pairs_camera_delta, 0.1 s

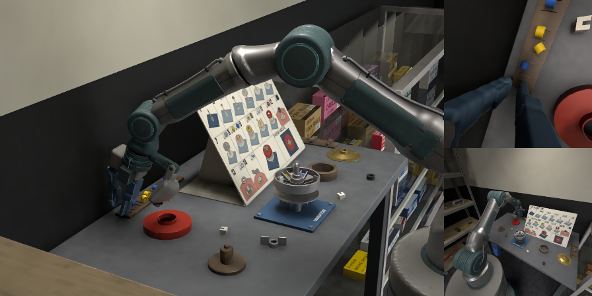R -235 143 1504, -30 81 50, 84 47 -26, 13. Base. Camera 719, -1 -93 -38

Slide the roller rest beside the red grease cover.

position x=+0 y=+3 z=-6 rotation rx=+0.0 ry=-0.6 rz=-0.5 | base forward=+0 left=+0 turn_left=+0.0
